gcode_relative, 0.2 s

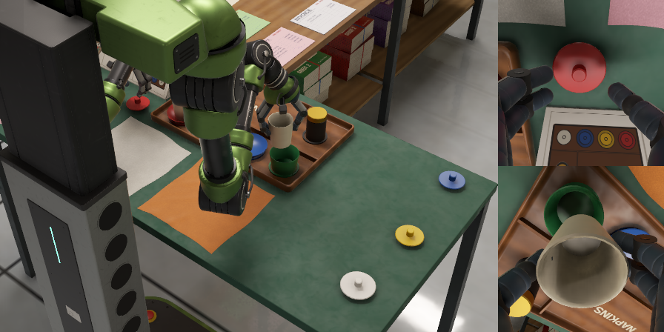R 483 -110 914, 0 -1 -100, -69 72 -1, 53, tips 0 -35 145, 12 35 147, -12 35 147. L 437 382 852, 0 -1 -100, 5 100 -1, 50, tips 0 34 146, 12 -33 147, -12 -33 147. Base. Camera -771 -979 2168, 58 45 -67, 61 -79 -1

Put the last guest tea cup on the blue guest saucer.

T1 G91 G1 X-0.4 Y40.3 Z-1.5 A0.5 B0.1 C1.8 S38.2
T2 G91 G1 X0.1 Y0.3 Z-0.2 A0.0 B0.0 C0.0 S49.9
